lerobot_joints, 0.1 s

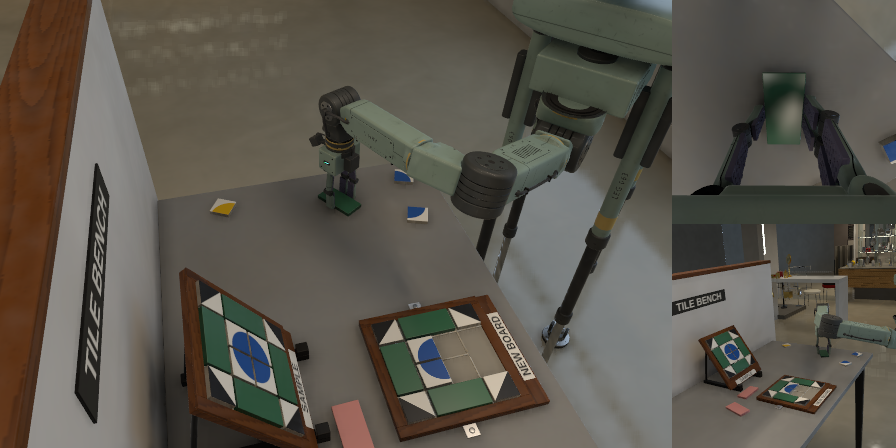R joints 0 104 88 106 76 88 -10, 511 -390 22, 0 0 -100, -100 10 0, 47. Torso joints 614. Base. Camera 1327 211 885, -58 -44 -69, -60 80 0
{"j1.pos": -0.4, "j2.pos": 104.3, "j3.pos": 88.1, "j4.pos": 105.9, "j5.pos": 75.7, "j6.pos": 87.6, "j7.pos": -9.8, "grip.pos": 39, "t1.pos": 614.4, "forward.pos": 0.0, "left.pos": 0.0, "turn_left.pos": 0.0}

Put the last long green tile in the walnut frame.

{"j1.pos": -0.5, "j2.pos": 104.9, "j3.pos": 87.3, "j4.pos": 105.6, "j5.pos": 75.0, "j6.pos": 88.3, "j7.pos": -9.6, "grip.pos": 34, "t1.pos": 614.4, "forward.pos": -0.1, "left.pos": -0.2, "turn_left.pos": 0.0}
